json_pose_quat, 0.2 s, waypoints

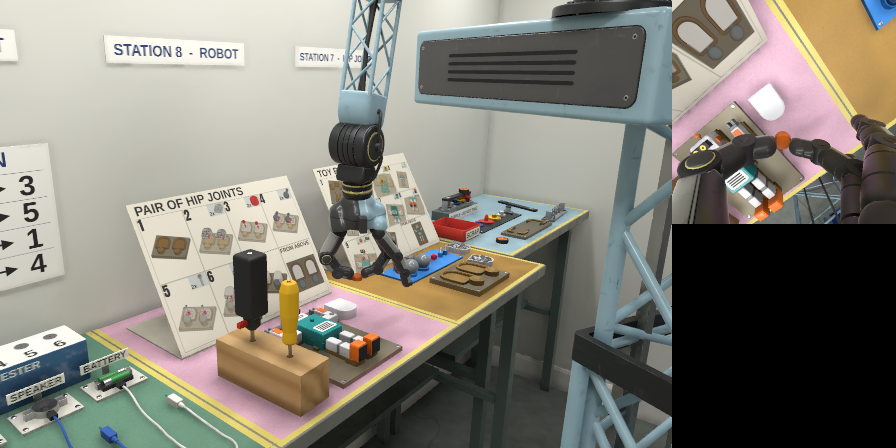R 560 94 101, 7 -7 -99, -30 -95 5, 14, tips 0 -21 159, 30 95 176, 0 16 161, -30 96 176. Camera -384 599 510, 87 -42 -27, -43 -90 1
{"arm": {"position": [0.560, 0.094, 0.101], "rotation": [0.032, 0.988, -0.148, 0.042], "gripper": 0.014, "thumb": [0.000, -0.021, 0.159], "index": [0.030, 0.095, 0.176], "middle": [0.000, 0.016, 0.161], "ring": [-0.030, 0.096, 0.176]}}

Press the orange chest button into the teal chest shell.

{"arm": {"position": [0.540, 0.141, 0.099], "rotation": [0.028, 0.996, -0.070, 0.040], "gripper": 0.000, "thumb": [0.000, -0.015, 0.156], "middle": [0.000, 0.007, 0.156], "ring": [-0.030, 0.095, 0.176]}}
